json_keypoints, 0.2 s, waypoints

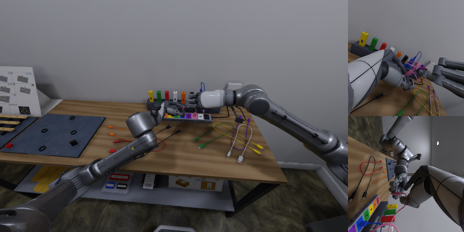R 589 -33 214, 59 58 -56, -49 81 33, 10, tips 15 32 134, 17 69 135, 6 48 81, -11 43 71. L 603 -8 168, 24 -91 -35, -97 -26 0, 0, tips 18 -41 122, 19 -63 123, 7 -49 68, -11 -46 60. Base. Head 4 42. Camera 139 6 556, 74 6 -67, 7 -100 0
{"right": {"points": [518.2, -102.9, 281.5, 596.4, -45.9, 209.0, 581.6, -21.1, 218.9], "thumb": [15.4, 31.7, 134.3], "index": [16.8, 69.3, 135.3], "middle": [6.4, 47.6, 80.5], "ring": [-10.6, 43.3, 71.1]}, "left": {"points": [574.1, 101.1, 209.5, 593.4, -10.3, 167.8, 612.7, -5.1, 167.8], "thumb": [18.1, -41.1, 121.8], "index": [18.8, -63.4, 122.9], "middle": [6.6, -49.0, 67.9], "ring": [-10.9, -46.2, 60.1]}, "base": [0.0, 0.0, 0.000], "head": [0.074, 0.737]}

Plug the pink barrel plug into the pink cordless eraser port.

{"right": {"points": [524.8, -95.9, 274.7, 603.3, -39.1, 202.3, 588.5, -14.3, 212.2], "thumb": [15.3, 31.8, 134.3], "index": [16.6, 69.2, 135.3], "middle": [6.3, 47.5, 80.5], "ring": [-10.6, 43.3, 71.2]}, "left": {"points": [573.3, 100.9, 209.0, 593.4, -10.5, 167.9, 612.7, -5.3, 168.0], "thumb": [18.1, -50.1, 118.8], "index": [20.8, -54.6, 119.3], "middle": [6.6, -48.4, 68.0], "ring": [-10.9, -46.1, 60.2]}, "base": [0.0, -0.1, 0.000], "head": [0.073, 0.737]}
